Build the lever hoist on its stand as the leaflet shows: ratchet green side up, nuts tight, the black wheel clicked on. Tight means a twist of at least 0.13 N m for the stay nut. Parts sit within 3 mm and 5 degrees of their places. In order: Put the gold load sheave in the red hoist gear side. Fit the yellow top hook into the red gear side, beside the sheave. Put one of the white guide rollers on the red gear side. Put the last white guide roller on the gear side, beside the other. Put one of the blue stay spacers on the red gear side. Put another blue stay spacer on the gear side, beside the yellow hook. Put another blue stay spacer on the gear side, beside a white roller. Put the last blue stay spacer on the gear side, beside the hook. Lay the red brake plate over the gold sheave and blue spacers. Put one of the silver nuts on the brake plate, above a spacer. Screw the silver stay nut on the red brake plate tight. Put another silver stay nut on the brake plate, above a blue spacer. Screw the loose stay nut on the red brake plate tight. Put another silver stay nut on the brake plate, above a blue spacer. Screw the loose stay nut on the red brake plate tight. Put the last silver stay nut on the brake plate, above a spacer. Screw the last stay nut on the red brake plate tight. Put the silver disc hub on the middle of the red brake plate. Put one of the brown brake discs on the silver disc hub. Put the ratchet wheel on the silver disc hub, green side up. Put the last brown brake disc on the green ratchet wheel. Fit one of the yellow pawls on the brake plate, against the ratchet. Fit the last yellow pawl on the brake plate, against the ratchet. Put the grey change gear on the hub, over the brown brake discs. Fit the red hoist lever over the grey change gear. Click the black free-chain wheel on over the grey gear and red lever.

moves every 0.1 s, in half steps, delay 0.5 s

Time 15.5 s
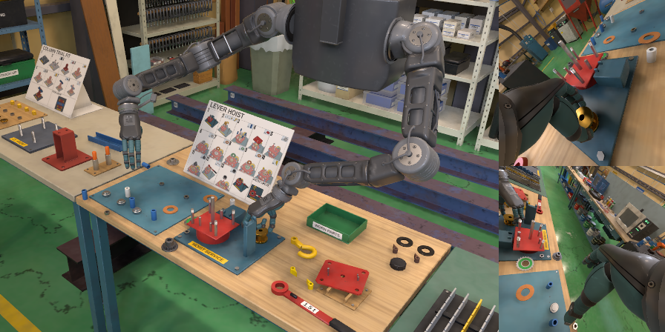C528 R410686610500600500516500401096t515488623i521606624m504606625r487607622e460630702 L509731574500600500598500518045t515485625i523424626m507424625r490460566e606648535

Lt501476495i499510498m499510497
Lt501478496i499510498r500500497
Li499511498m500512497r500500497
Lt501482496i499509498m500510497
Lt501485498i499508499m500509498r500500497
hold
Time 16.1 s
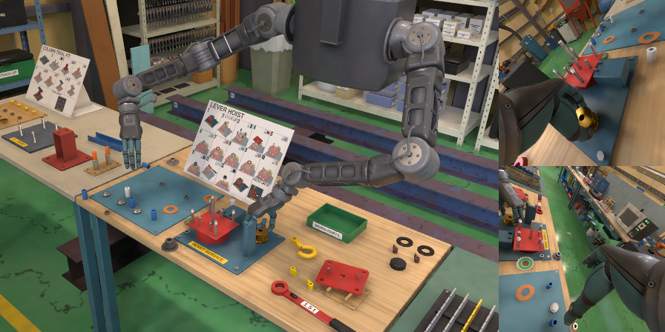C528 R410686610501600500516500401096t515488623i521606624m504606625r487607622e460630702 L509731574500600500598500518041t516483624i524428625m507426625r490460565e607648535

Lr500499497
Lt501484497i499507498m500508498
hold
Lr500499498
hold
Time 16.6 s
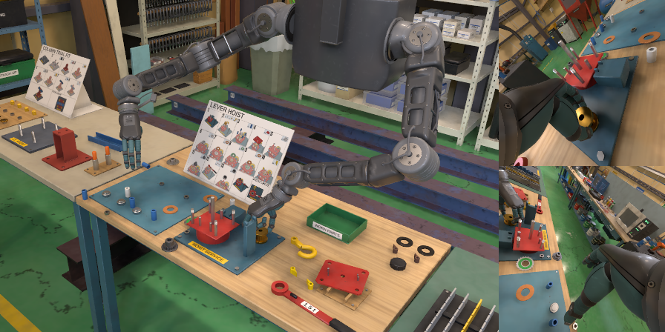C528 R410686610500600500516500401096t515488623i521606624m504606625r487607622e460630702 L509731574500600500598500518040t515482624i524428625m506427625r490460560e606648535

hold
L500480500r500499500
L500458500
L492428499500506502500t501483497i499508499r500499500
L480410502500512500500t501481496i499509498m500510497e484460463
L460400506500522500500t501479496i499510498m500511497e462450461
L443404509500530500500t502478495m499512496e442444465
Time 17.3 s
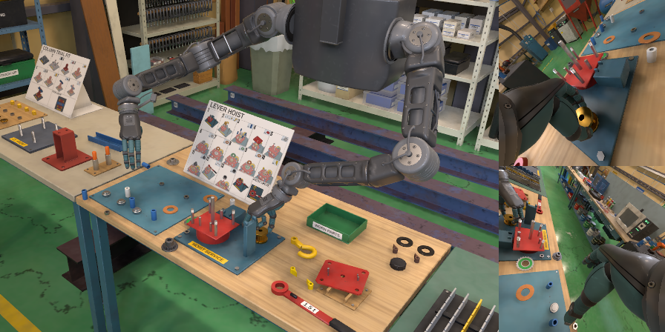C528 R410686610500600500516500401096t515488623i521606624m504606625r487607622e460630702 L509731574500600500598500518040t515483624i524428625m506427625r490458556e606648535

L427412513500536500500i499510498e427440475
L419422516500538500500e418438484
L415432516500536500500e415438494
R500500500 L415440516500534500500
L419450514500530500500
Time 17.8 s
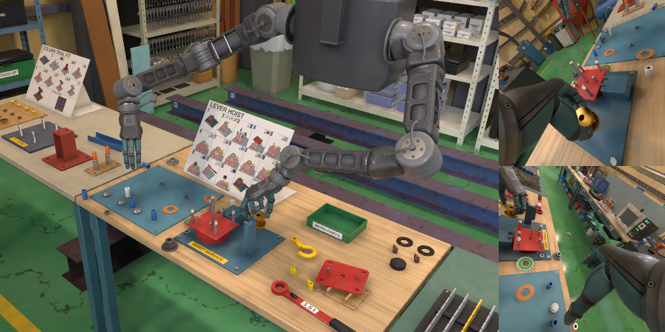C528 R411686610501600500516500401096t515488623i521606624m504606625r487607622e460630702 L506714575500600500599500510040t515482624i524428625m507427626r490457556e604641528

L425462513502524500500
L439478512502518500500
L451492509500512500500
L470506505
L488514503500502500500
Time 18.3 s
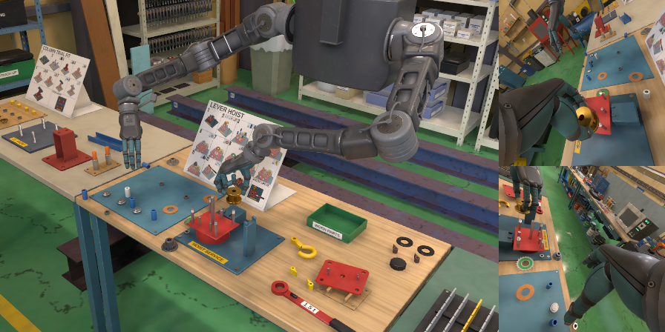C528 R410686610500600500516500401096t515488623i521606624m504606625r487607622e460630702 L487695578500600499598500479039t515482624i524428625m506427625r490457556e585626525

L500512502
hold
L500498498500500502500
hold
hold
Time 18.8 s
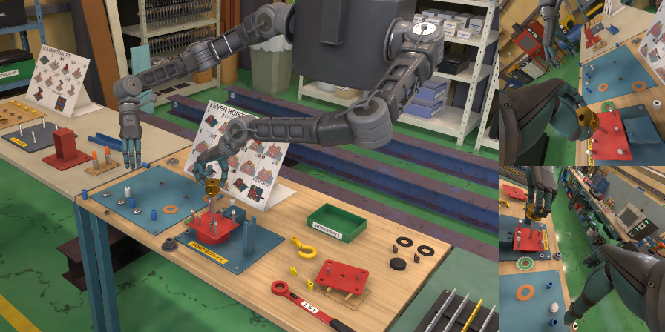C528 R410686610500600500516500401096t515488623i521606624m504606625r487607622e460630702 L472691581500600500594500465039t515482624i524428625m506427625r490457556e572621530

hold
hold
hold
hold
L500502502
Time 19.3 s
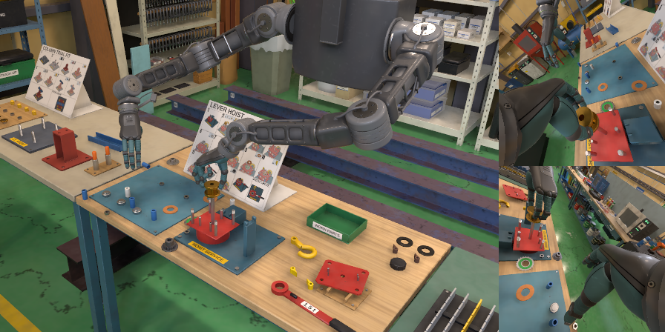C528 R410686610500600500516500401096t515488623i521606624m504606625r487607622e460630702 L472693581500600500594500465039t515482624i524428625m506427625r490457556e572622531

L500504502498500498500
L500506502
L498506500
L500508500
L500508500
L500510500
L500510500
L500514500
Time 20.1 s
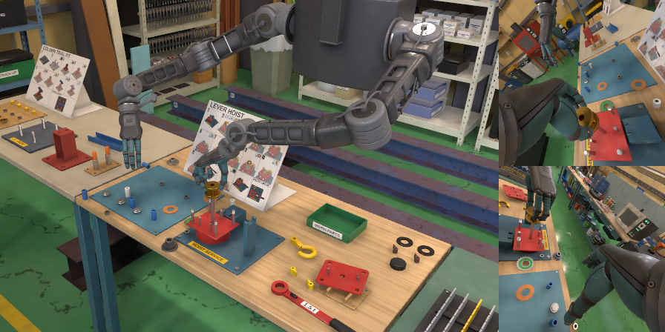C528 R411686610500600500516500401096t515488623i521606624m504606625r487607622e460630702 L472694581501600499594499465039t515482624i524428625m506427625r490457556e572622531

L500496500
hold
L498486500
hold
hold
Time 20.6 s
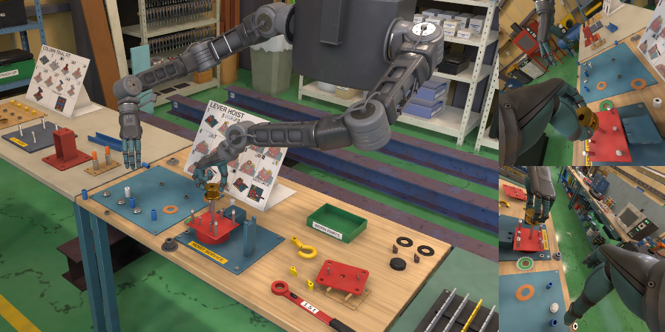C528 R410686610500600500516500401096t515488623i521606624m504606625r487607622e460630702 L472696581500600499594499465039t516482624i524428625m506427625r490457556e572623532

L500496500
L498492500
hold
L494496501
L494498501
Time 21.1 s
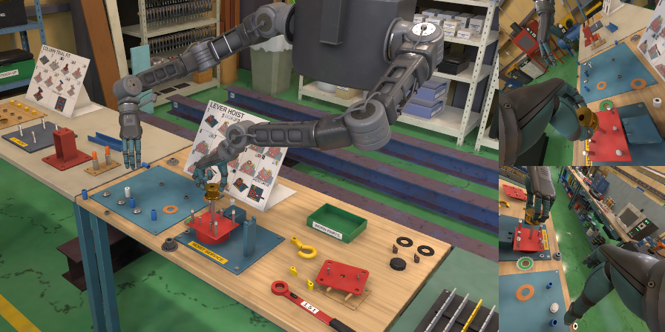C528 R411686610501600500516500401096t515488623i521606624m504606625r487607622e460630702 L472695581501600499594499465039t516482624i524428625m506427625r490457556e572623532

L494498501
hold
hold
hold
L500500500
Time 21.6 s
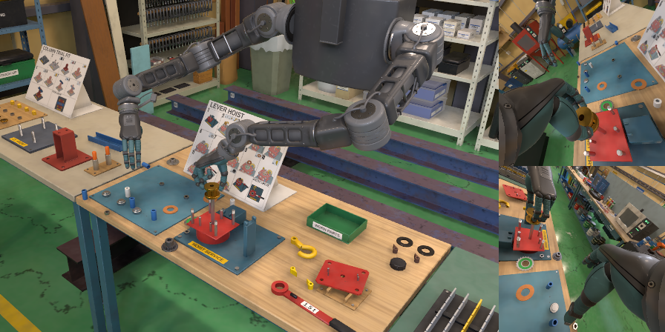C528 R410686610500600500516500401096t515488623i521606624m504606625r487607622e460630702 L472695581501600499594499465039t516482624i524428625m506427625r490457556e571623532

L500504500
L500508500
L500508500
L500510500
L500514500
L500508500
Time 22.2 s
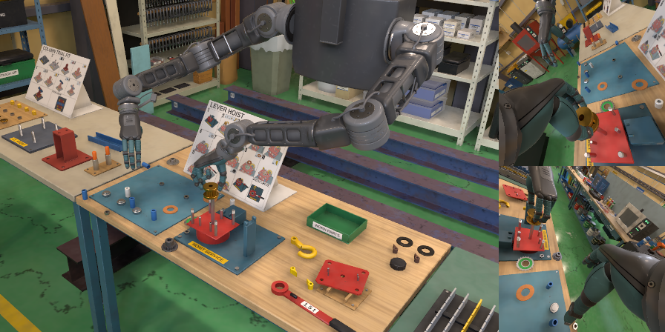C528 R410686610500600500516500401096t515488623i521606624m504606625r487607622e460630702 L471695581501600499594499465039t516482624i524428625m506427625r490457556e571623532

hold
hold
L502510498
L502522500
L502534500
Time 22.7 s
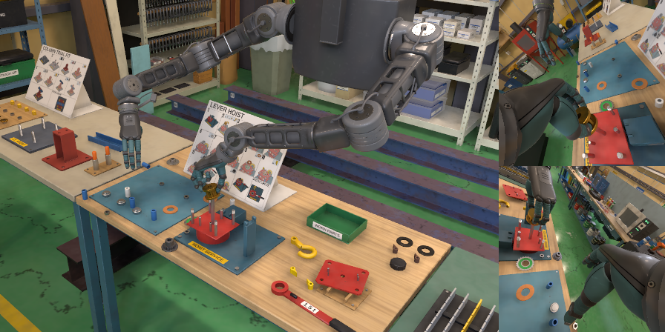C528 R410686610500600500516500401096t515488623i521606624m504606625r487607622e460630702 L471697582500600499594499465032t517476623i524430625m506428625r490457556e571624533

L502540500
L498550500
L496552502t499487498m500503499
L498546502
L500542500
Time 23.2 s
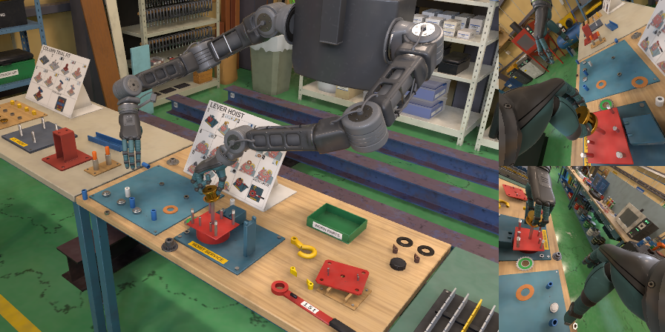C528 R410686610500600500516500401096t515488623i521606624m504606625r487607622e460630702 L471700581500600499594499465030t517475623i524431625m505429625r490457556e571625534

L500538502
L500538502t500483496i499507499m500507499
L500532502t500483496m500508498
L502524500
L502516500t500491498i500504499m500504499
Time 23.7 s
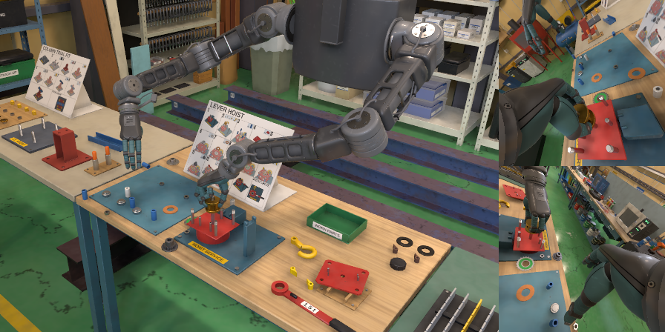C528 R411686610501600500516500401096t515488623i521606624m504606625r487607622e460630702 L473711581501600499594499465024t518474623i523436624m506434623r490457556e571631537

Lt500501500i500500499m500500499
Lt500503500i500498500m500498500
Lt500504500i500496500m500496500
Lt500510500i500487500m500489500r500501502
Lt499514500i500484500m500486500r500502506
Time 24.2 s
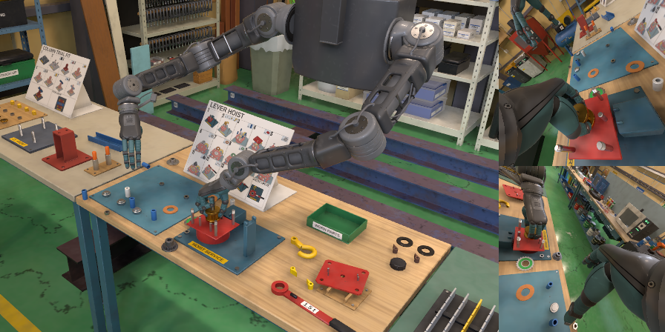C528 R410686610500600500516500401096t515488623i521606624m504606625r487607622e460630702 L473719581500600499594500465024t517473623i523435625m506433624r490457556e572635540

Lt499514500i500485500m501487500r500503507
L500502500t499505501i500495501r500501506
Lt499499501i500501501m500500501r500500504
Lm500503501
Lr500500502
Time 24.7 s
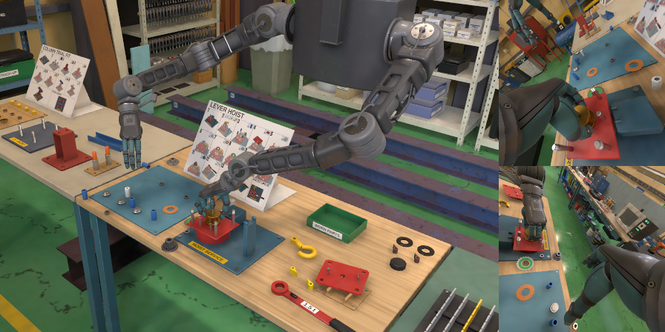C528 R410686610500600500516500401096t515488623i521606624m504606625r487607622e460630702 L473720581501600499594499465043t516482623i523425625m506423625r490458557e572635541

hold
hold
hold
L500474500t500509500i500491500m500491500
L500444500
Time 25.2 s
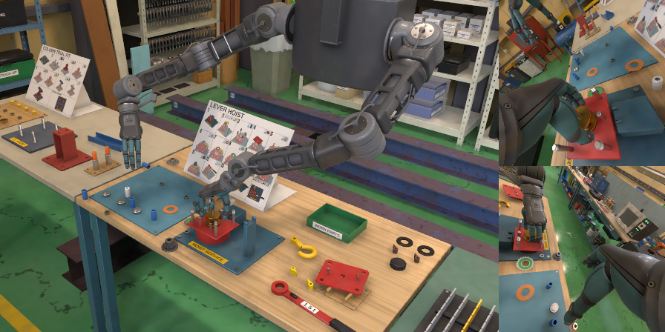C528 R410686610500600500516500401096t515488623i521606624m504606625r487607622e460630702 L473720581501600499594499465057t515489624i523417626m506417625r490459565e572635541

L498412498
L504402496500502500500
L527408491500512500500e523450446
L555426483502522498500
L574456475502532498500
L580480474502538498500
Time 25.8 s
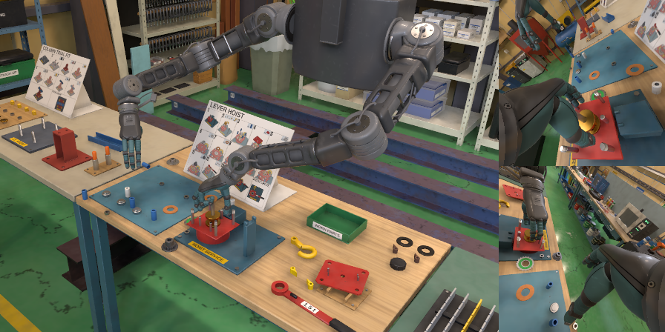C528 R410686610500600500516500401096t515488623i521606624m504606625r487607622e460630702 L473713581500600499594499465071t515496625i523410626m506410625r490460566e572633539

L580496476502542498500
L574502477502542500500
L570506477502542500500
L566510480502542498500
L562510480500542498500
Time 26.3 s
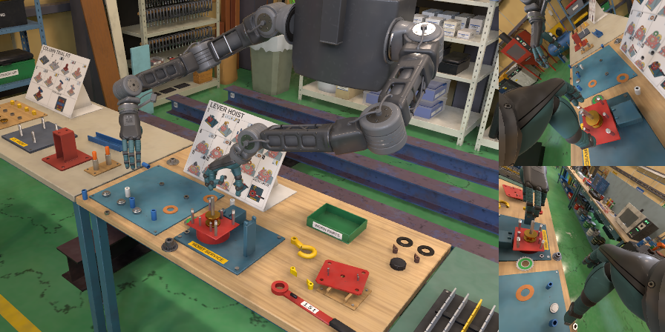C528 R410686610501600500516500401096t515488623i521606624m504606625r487607622e460630702 L484695577500600499587499450074t515498624i523409626m506409625r490459566e580623526

L560512480500540498500
L560514480502540500500
L559514482502540500500e527498491
L557516483500540500500e522498494
L554516481500540498500
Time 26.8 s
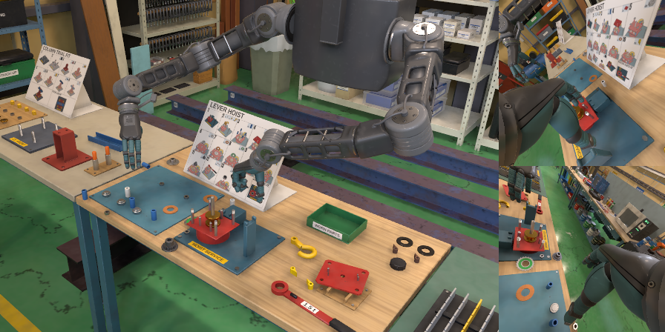C528 R411686610501600500516500401096t515488623i521606624m504606625r487607622e460630702 L502696572500600499563499423074t515498624i523409626m506409625r490459566e592620518

L557520483502542498500
L557522483502542498500
L557526483500540500500
L554530481500540500500
L555534483500540498500
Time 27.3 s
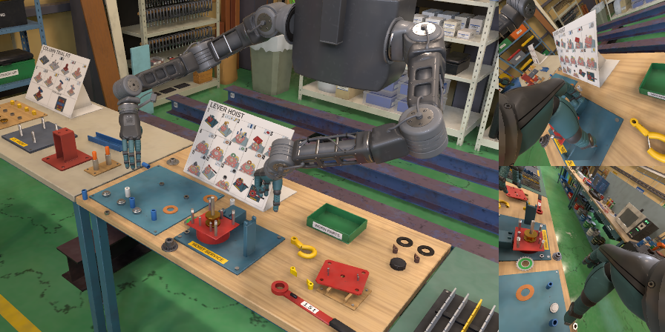C528 R410686610500600500516500401096t515488623i521606624m504606625r487607622e460630702 L517699568499600499533499406074t515498624i523409626m506409625r490459566e600620516

L555540483500540498500
L553546483500540500500e498506502
L549552483500538500500
L539556486500534500500
L531560491500530498500
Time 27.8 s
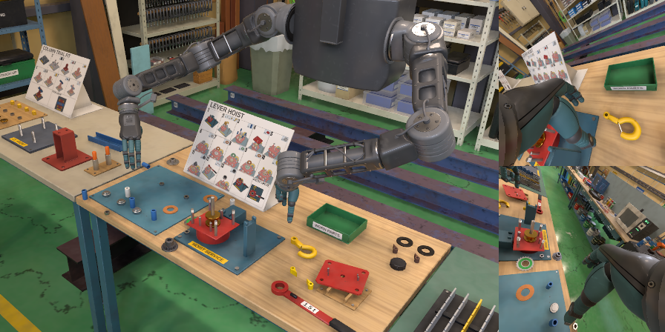C528 R411686610501600500516500401096t515488623i521606624m504606625r487607622e460630702 L531706563500600500498500400074t515498624i523409626m506409625r490459566e605622516

L522558494500524498500
L512552497500520500500
L506540497500512500500
L502528500500508500500
L502514500
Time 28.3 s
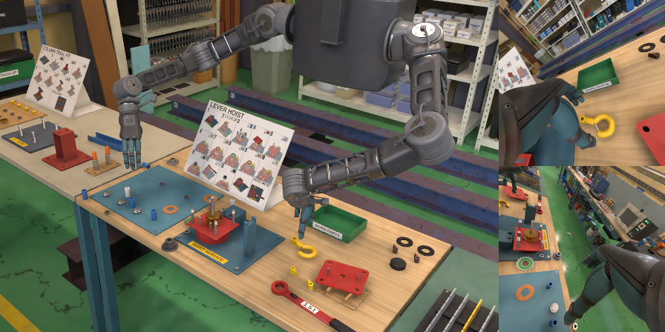C528 R410686610500600500516500401096t515488623i521606624m504606625r487607622e460630702 L543718559500600500466500406074t515498624i523409626m506409625r490459566e605625517

L500506500
hold
hold
hold
L500516502
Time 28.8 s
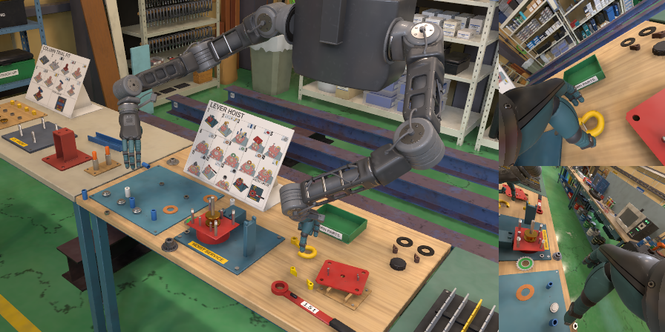C528 R410686610500600500516500401096t515488623i521606624m504606625r487607622e460630702 L545729559500600501454501411074t515498624i523409626m506409625r490459566e601631521

L500532502498500502500
L500540504e489514513
L502536500
L500528498
L500520500
hold
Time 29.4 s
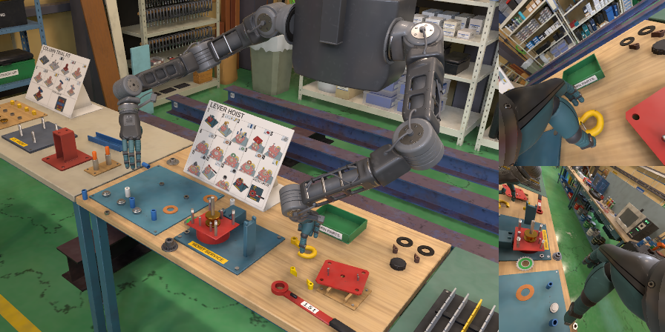C528 R410686610500600500516500401096t515488623i521606624m504606625r487607622e460630702 L545730559500600500454500411074t515498624i523409626m506409625r490459566e601632522

hold
hold
Lt500495500i500503500m500505500
hold
Li500503500
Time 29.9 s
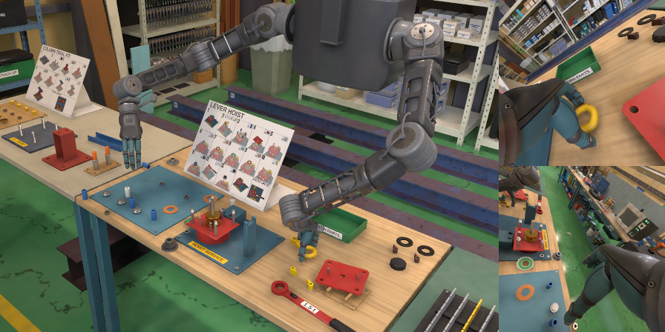C528 R410686610500600500516500401096t515488623i521606624m504606625r487607622e460630702 L545738559500600500454500411074t515498624i523409626m506409625r490459566e598635525

Lt500496500i500503500m500505501
Lt500496500i500503500m500505501
Lt500496500i500504500m500505500
Lt500496500i500504500m500505500
Lt500501500i500504500m500505500
Li500504500m500505500
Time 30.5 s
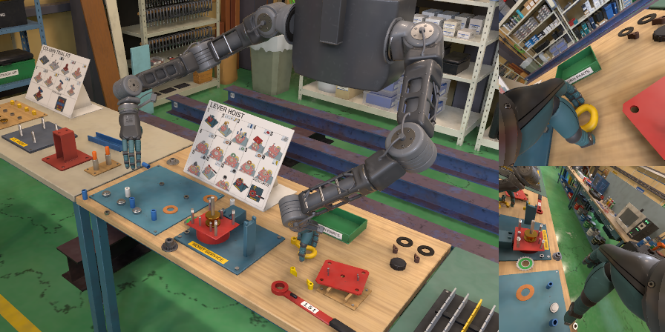C528 R410686610500600500516500401096t515488623i521606624m504606625r487607622e460630702 L545738559500600500454500411068t515494624i523411626m507411625r490459566e598635525

Li500504500m500505500
Li500504500m500505500
Li500504500m500505500
Li500504500m500505500
Li500505500m499500500
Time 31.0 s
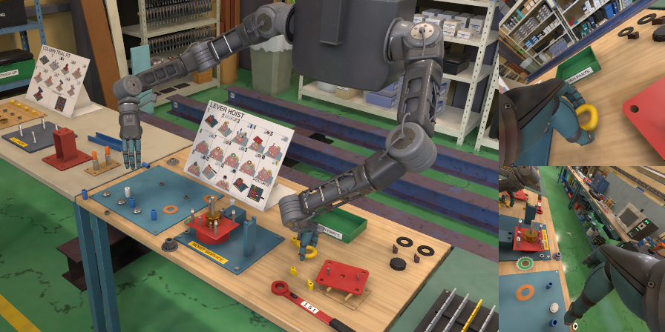C528 R410686610500600500516500401096t515488623i521606624m504606625r487607622e460630702 L545738559500600500454500411059t515490624i523416626m507415625r490459566e598635525

Li500505500m500499500
Li500505500
Li500505500
Li500506500
hold
Li500503499
Lt500493500i499504499m500503500r500500499
Lt501486499i499507499m500506499r500500497
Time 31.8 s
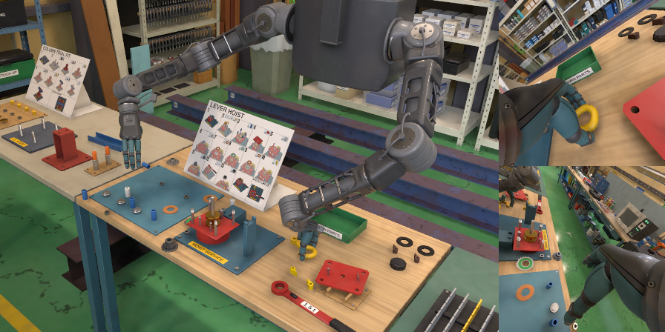C528 R410686610500600500516500401096t515488623i521606624m504606625r487607622e460630702 L545738559500600500454500411056t515492624i524422626m507420625r490459566e598635525

Lt501481498i499509498m499509498
Lt501483498i499510498r500500497
Lt501482498i499512498m500509498r500500497
hold
Lr500500497
hold
Lr500499497
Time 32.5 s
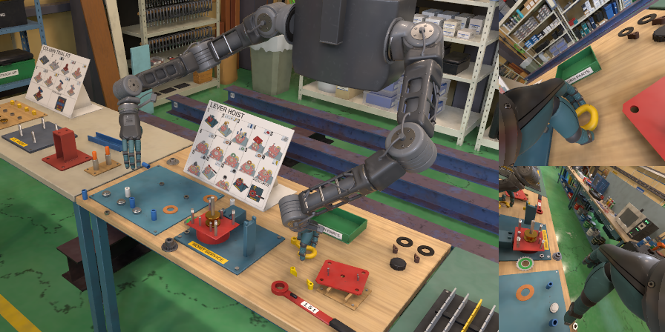C528 R410686610500600500516500401096t515488623i521606624m504606625r487607622e460630702 L545738559500600500454500411052t515489624i524423625m506421625r490459563e598635525

hold
hold
Lr500499498
hold
hold
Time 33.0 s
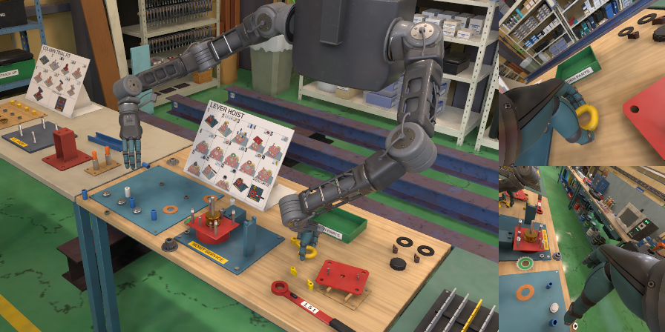C528 R410686610500600500516500401096t515488623i521606624m504606625r487607622e460630702 L545738559500600500454500411051t515489624i524423625m506422625r490459559e598635525

L502482498
L500460500500498500500
L494434503500490500500
L487422507500480500500e523462470
L477426516500470500500e520466474
L468438523500464500500
L463452530502460500500
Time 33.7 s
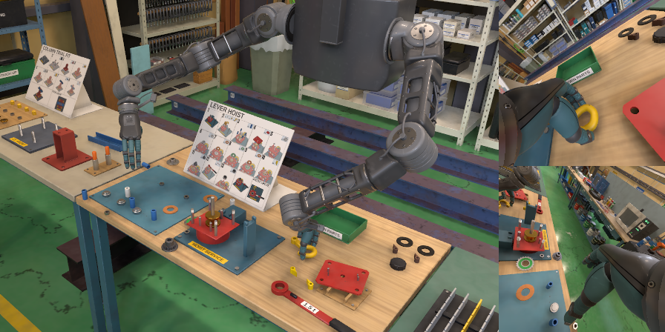C528 R410686610500600500516500401096t515488623i521606624m504606625r487607622e460630702 L545736559500600500454499411051t515489624i524423625m507422625r490458556e599635525

L461462532502460500500
L461472530500460500500
L461476530500462500500
L461480530500462500500
L460482528500462502500e496496498
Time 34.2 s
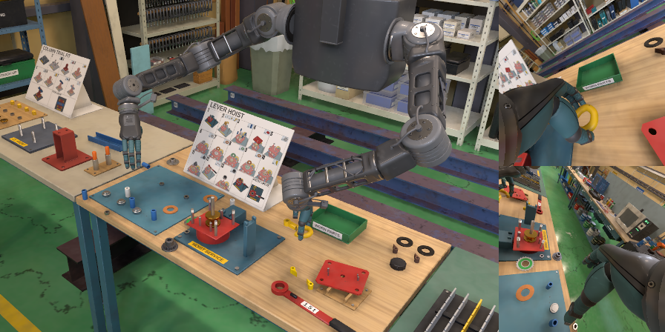C528 R410686610501600500516500401096t515488623i521606624m504606625r487607622e460630702 L540720563500600499475499403051t515489624i524424625m507422625r490458556e604627519

L463484530500460502500e496496498
L464484528500460502500e496496498
L464486528500460500500e494498501
L462488526500462500500e490500503
L462490526500462500500e486500503
